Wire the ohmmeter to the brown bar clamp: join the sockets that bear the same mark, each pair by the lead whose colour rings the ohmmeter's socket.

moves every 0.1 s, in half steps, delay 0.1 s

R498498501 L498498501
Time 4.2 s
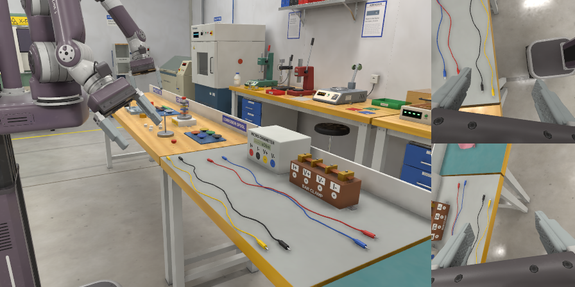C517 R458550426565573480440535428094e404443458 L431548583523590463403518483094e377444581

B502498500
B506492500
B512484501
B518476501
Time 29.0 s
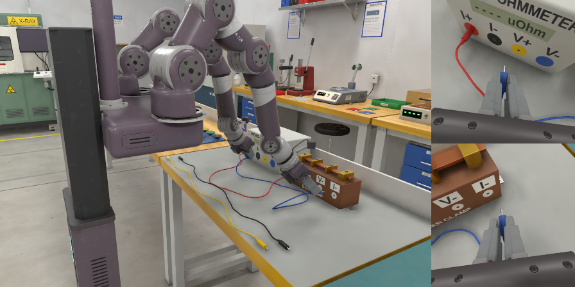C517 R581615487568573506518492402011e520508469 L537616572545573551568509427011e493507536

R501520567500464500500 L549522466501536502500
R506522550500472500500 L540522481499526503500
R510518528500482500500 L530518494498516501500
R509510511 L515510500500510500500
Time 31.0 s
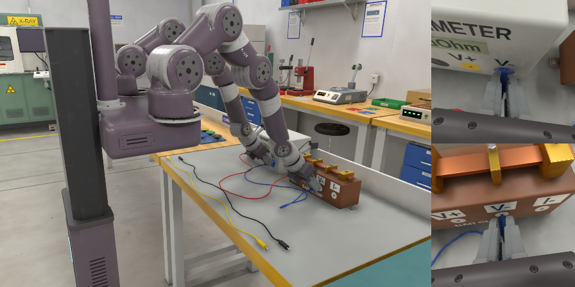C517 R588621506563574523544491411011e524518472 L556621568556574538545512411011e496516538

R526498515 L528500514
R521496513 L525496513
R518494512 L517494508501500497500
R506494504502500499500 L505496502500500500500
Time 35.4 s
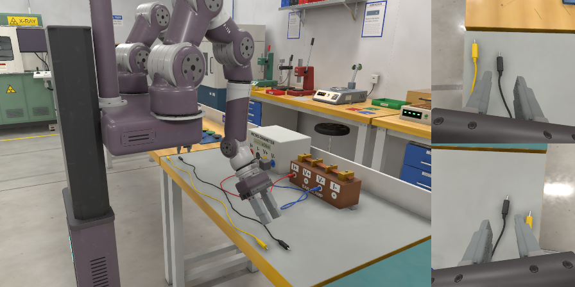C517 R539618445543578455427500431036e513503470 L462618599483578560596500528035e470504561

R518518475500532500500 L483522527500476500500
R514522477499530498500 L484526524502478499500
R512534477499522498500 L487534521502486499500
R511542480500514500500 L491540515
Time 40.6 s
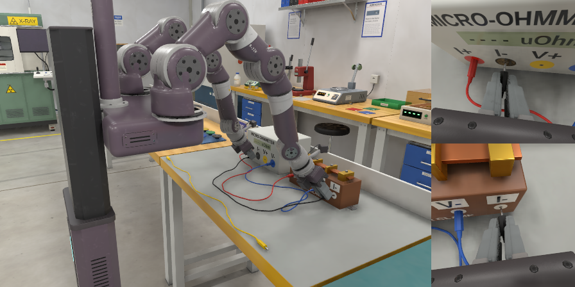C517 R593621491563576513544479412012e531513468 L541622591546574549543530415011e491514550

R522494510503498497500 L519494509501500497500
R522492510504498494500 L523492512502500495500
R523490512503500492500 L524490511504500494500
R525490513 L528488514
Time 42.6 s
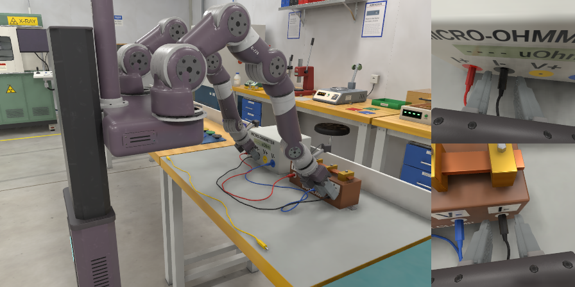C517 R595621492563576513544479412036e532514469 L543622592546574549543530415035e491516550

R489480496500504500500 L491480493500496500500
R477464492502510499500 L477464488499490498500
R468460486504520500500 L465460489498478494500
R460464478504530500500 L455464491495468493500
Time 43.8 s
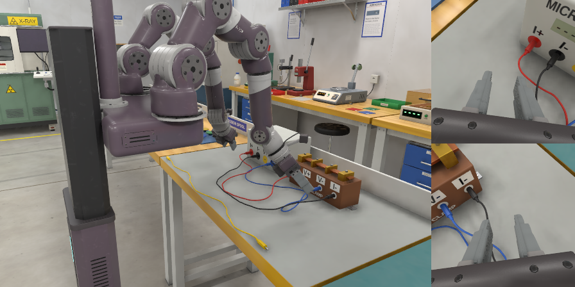C517 R571609478564576485491488401036e520498475 L513610591523574563585517449035e484500546

R417502449506538498500 L387502511497460493500
R414504446504540498500 L383502511497462493500
R413506444504540500500 L380504510497462493500
R411508445506538499500 L382506509497462493500
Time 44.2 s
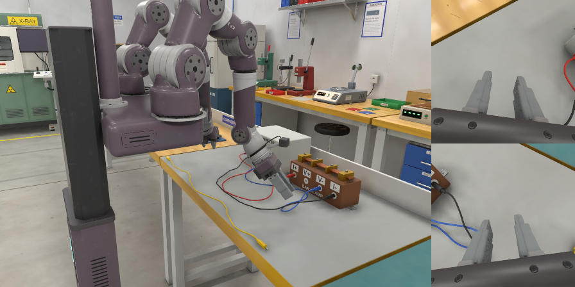C517 R554609468558576472464493407036e513497478 L489610593509575565596510475035e477498550

R411510445506538499500 L383510511497462493500e457504538
R412514446506538499500 L383512511497462493500e457508547
R418518450506538499500 L388516509497460493500
R428522455504538500500 L401520508495462493500
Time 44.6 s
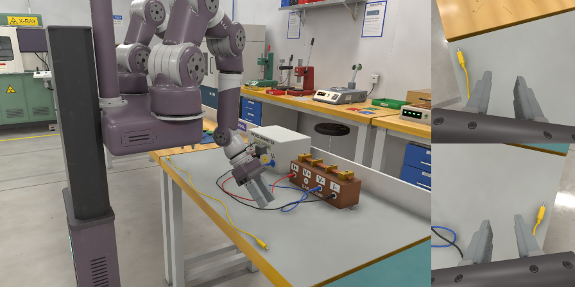C517 R535612457550577461440498420036e505498480 L465612596497577564600504501035e467498557

R452520468504530500500 L433518505498470494500
R472516481503520501500 L463514501499478498500
R490510491503512501500 L486506497500488500500
hold
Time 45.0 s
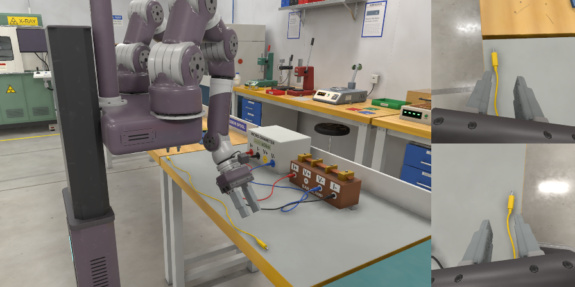C517 R524615451541578453424500435036e502501481 L451616597486579560597500523035e460501563

hold
hold
R508508479501506502500e526508495 L487508516500492500500
R518518460501516502500 L478518535500484500500
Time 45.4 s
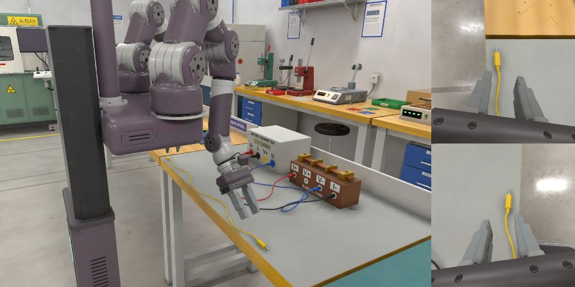C517 R524616451540579453423501436036e502501481 L450616597485579560597500525035e460502563

R523526451500524500500 L477524543500476500500
R523530453500528500500 L478528540500474500500
R519542457500522500500 L479542533500478500500
R514550466499514498500 L482548525500486500500
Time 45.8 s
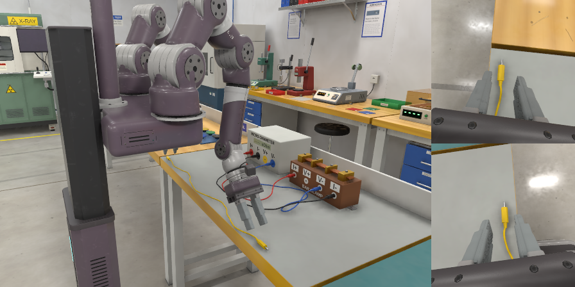C517 R529621442531579447414500449036e513507476 L445622605476579557592500539035e458507568

R507540480499506498500 L490538513
R501524493 L496522502
R499510498
L499500498
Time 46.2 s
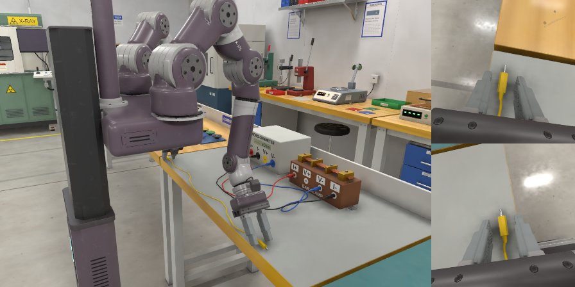C517 R531630437528579445411500455036e518515473 L443630609472579555589500545035e457515571

hold
R499502498500500500465 L499500498500500500465
hold
hold
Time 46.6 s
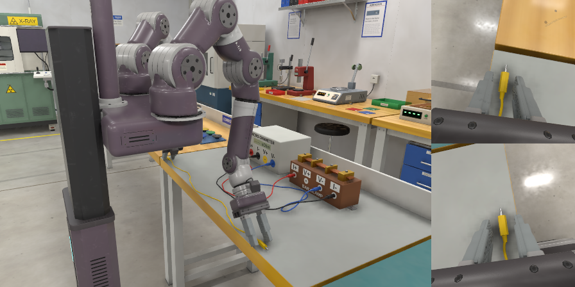C517 R530630437528579445411500455021e518515473 L443630609472579555589501545015e458515571

hold
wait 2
R502480499502496499500 L502480499502504499500
R503462501502490499500 L506460498502510499500
R502456506500480500500 L509452492501522502500
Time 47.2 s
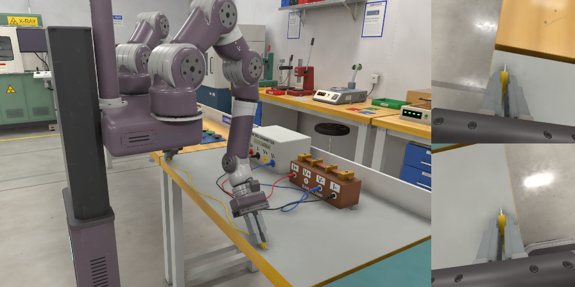C517 R531629438528579446411500454011e517514472 L443629609473579556590500544011e457514571

R503460512500470500500 L514458487502532506500
R506466519500464500500 L523466483502536506500
R510472528500464500500 L535472481502536506500
R515476535500464500500 L545476478502538506500
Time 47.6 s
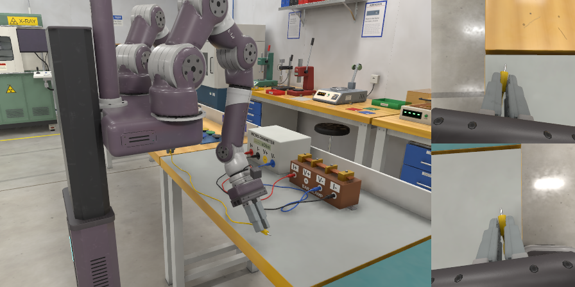C517 R532620440539579453422500437011e513505472 L447620607483577561597502525011e456506568

R517480540500464500500e494484522 L553480477502538504500
R520484548500464500500 L561482474502538504500
R523486553500464500500 L566486472502538504500
R527488558502464499500 L574490468502538504500
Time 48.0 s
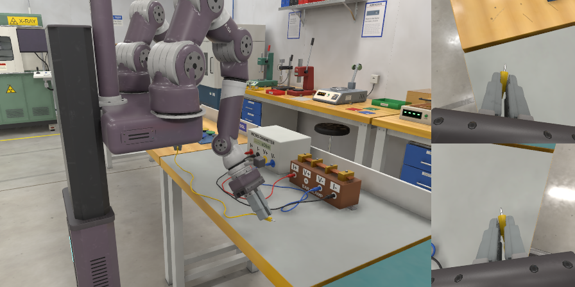C517 R535616449550579464442500419011e510501476 L458616602497576565600506497011e460502564

R529488562502464499500 L580490468502536504500
R531492567500462500500 L587492465502538506500
R535494572500462500500 L593494464502538504500
R538496577502464499500 L599496462502538504500
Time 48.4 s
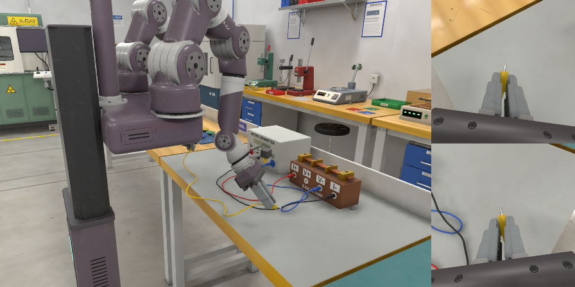C517 R541614463557579479465500406011e509499477 L475614596512575565595510471011e468501557

R539498581502464499500 L603498460502538504500
R541498585502464499500 L607500461502536504500
R542500589502464499500 L610502462500536504500
R545504590501462502500 L611504464500536504500
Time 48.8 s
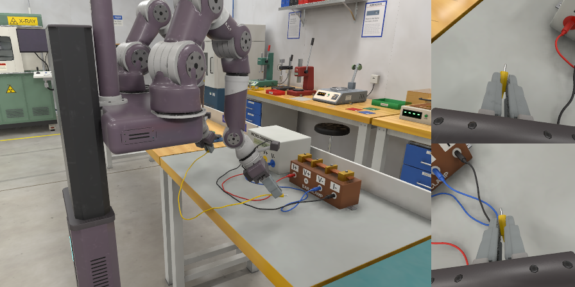C517 R550613481562579495491500400011e510499479 L496614588526575561583514447011e477501549

R548506592501462502500 L611508464502536504500
R551508593502464499500 L610510466501534502500
R553512593502464499500 L608512469499534503500
R553516588502462499500 L608516473500536504500
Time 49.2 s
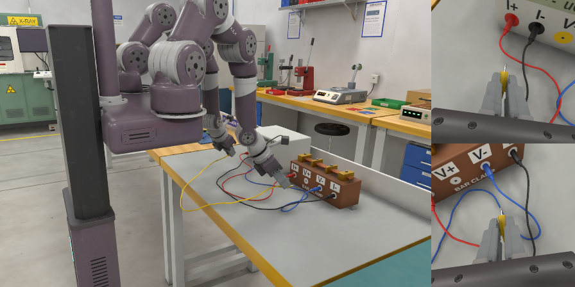C517 R561615500561579511518500402011e514502481 L519616581538575554567518428011e486504544

R554520579503464501500 L603520477502534504500
R541522556503474501500 L577520487501526502500
R529518533502484499500 L550518496500518500500
R513508514502490499500 L524510501500510500500
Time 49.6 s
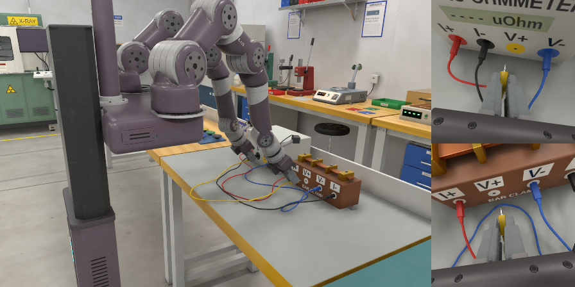C517 R572620517556579525541500409011e520510482 L540620577547577544548520415011e492510542

R503502501
R499498498500500500500
hold
hold
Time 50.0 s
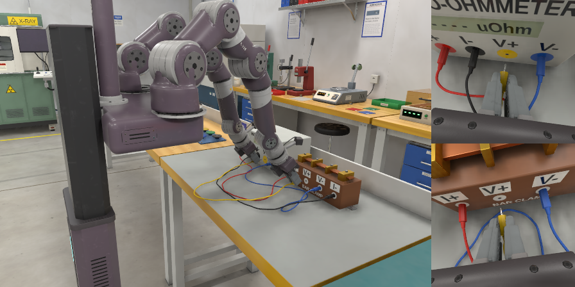C517 R574621519555579528545500411011e521512482 L543622577548577542544520413011e492512543

R508500503 L508500503
R516500506 L517498508
R517498508 L519498509
R514498507 L517498508
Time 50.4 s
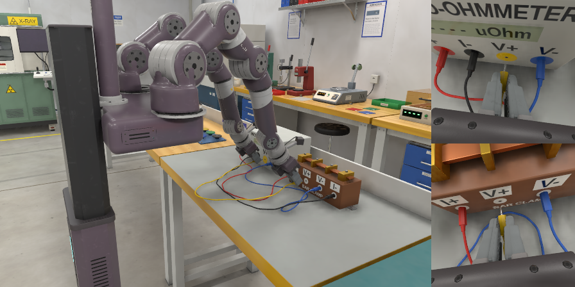C517 R576621520555579528545500411011e522513482 L545622578548577542544520413011e493513543

R517496508 L514496507
R517498508 L516496506
R519494509503502497500 L519494509503500497500
R522492510504500494500 L522492510504500494500
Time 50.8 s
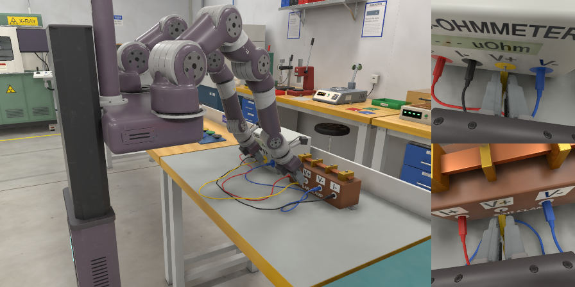C517 R579621521555579527545500411011e524514483 L548622580548577542544520413011e494514544

R522490510504500494500 L524490511
R525490513 L528488514503500492500
R526492515 L528492514
R528494514 L528494514
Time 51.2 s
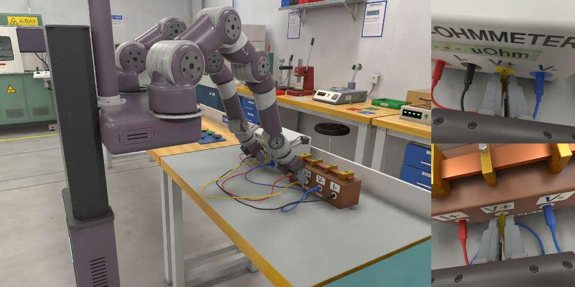C517 R580621522555579528545500411011e525515483 L549622580548577542544520413011e495515544

R528496514 L528496514
R525498513 L525498513
R520496511 L522496510
R517494510 L519494509503500497500
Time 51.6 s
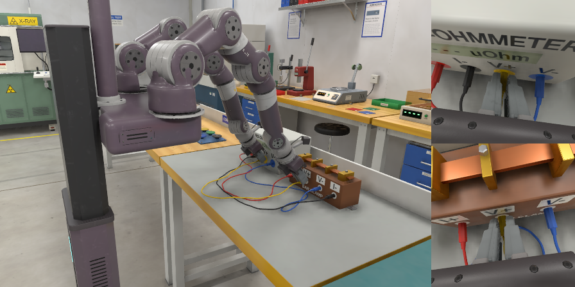C517 R581621522555578528545500411011e525516483 L550622581549576543545520413011e495516544

R506494504502500499500 L508494503500500500500
R494496496501500502500 L495496498499500503500
R491496495500500500500 L494496496
L494498496
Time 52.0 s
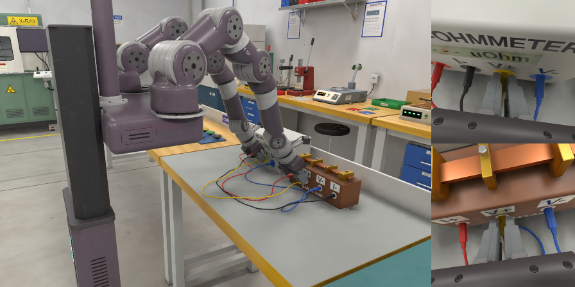C517 R581621522555579528545501411011e525515483 L550622581548577542544520413011e495514544

hold
hold
R491496495498500501525 L494498496500500500525
hold
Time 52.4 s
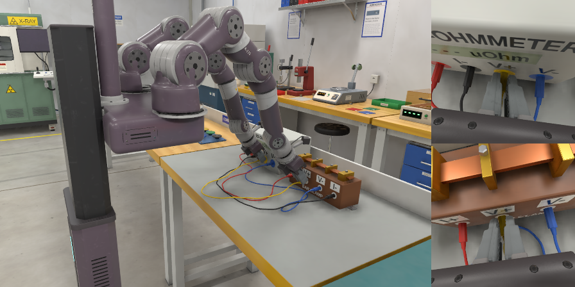C517 R581621522555579528545500410011e524515483 L550622581548577543544521413011e495514544

hold
R497498499
R494488496 L494486496
R488466492 L487466490
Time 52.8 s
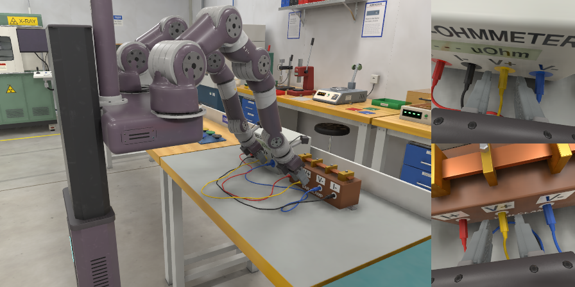C517 R580621522555579527545500411036e524514483 L549622580548577543544521413036e494514544

R474442485 L475442482
R460424478 L461422475
R451414473 L451414473
R449414472 L447414473
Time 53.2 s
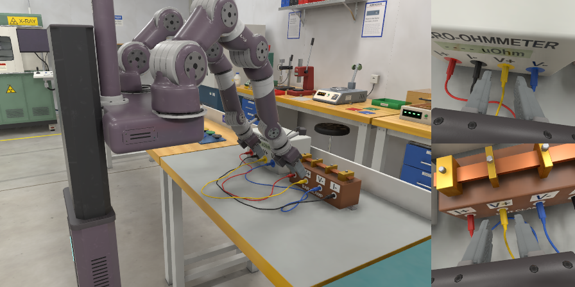C517 R575611519555579527545500411036e521502481 L545611577548577542544520413036e491502542

R454428474 L452428479
R463448481 L461446486
R477470488 L475468493
R491488493
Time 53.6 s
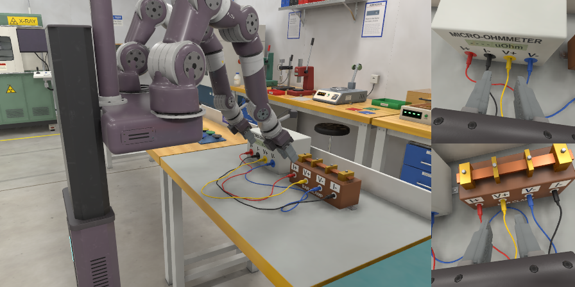C517 R565595514555579528545500411036e514487477 L535596572549576542544520413036e484487539

hold
R499498498 L499498498
hold
hold
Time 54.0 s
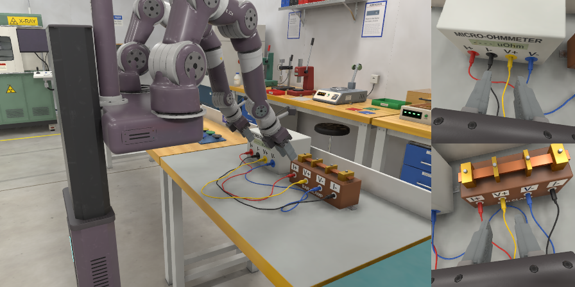C517 R565594514555579527545500411036e513485476 L534595572548577542544520413036e483485538

hold
L497498497
hold
hold
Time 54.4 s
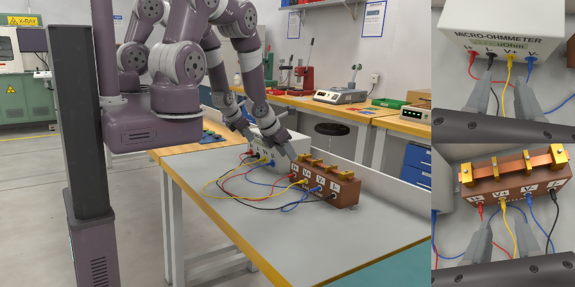C517 R564594514555579527545500411036e513485476 L534594572548577542544520413036e483485538

hold
hold
hold
hold
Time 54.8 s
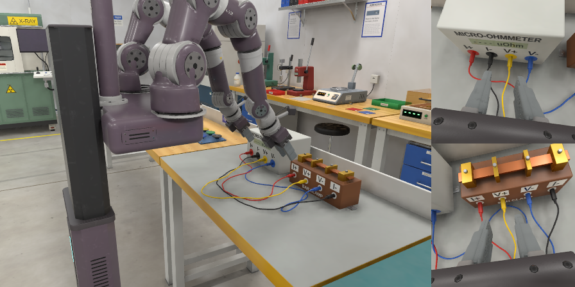C517 R564594514555579527545500411036e513485476 L534594572548577542544520413036e483485538

hold
hold
hold
hold
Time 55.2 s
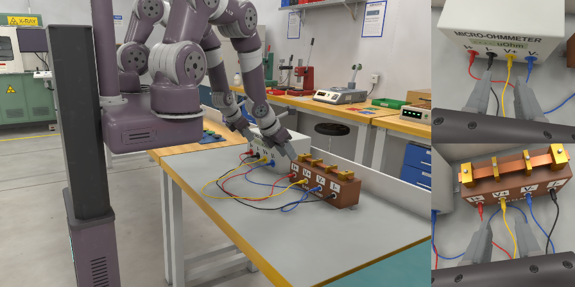C517 R564594514555579527545500411036e513485476 L534594572548577542544520413036e483485538

done
